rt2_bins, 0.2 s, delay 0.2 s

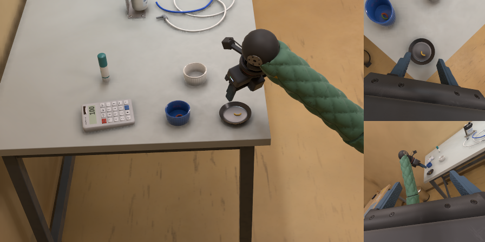R 597 -195 262, 68 72 -10, 64 -65 -41, 110. L 890 243 104, 35 -10 -93, -29 -96 0, 60. Camera 184 1204 1204, 49 -51 -71, -76 -65 -6

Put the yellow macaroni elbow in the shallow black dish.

1 128 128 128 128 128 128 0 128 128 128 128 128 128 116
